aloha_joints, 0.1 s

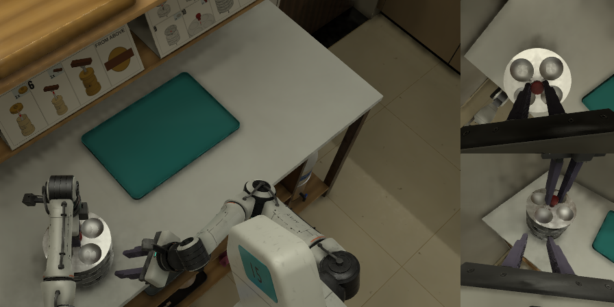R joints 71 10 -67 119 -138 97 60, 447 84 945, 56 35 -75, 53 -85 0, 46. L joints 94 15 -79 53 86 -102 -87, 594 132 936, 0 0 -100, 81 -58 0, 30. Torso joints 281. Base. Camera -70 395 2466, 33 -41 -85, -68 -73 10
[1.645, 0.254, -1.375, 0.933, 1.501, -1.787, -1.514, 0.23, 1.235, 0.172, -1.174, 2.069, -2.406, 1.698, 1.039, 0.36, 0.281, 0.000, 0.000, 0.000]

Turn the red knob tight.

[1.645, 0.259, -1.399, 0.942, 1.517, -1.768, -1.979, 0.00, 1.234, 0.172, -1.175, 2.067, -2.407, 1.695, 1.038, 0.36, 0.282, 0.000, 0.000, 0.000]
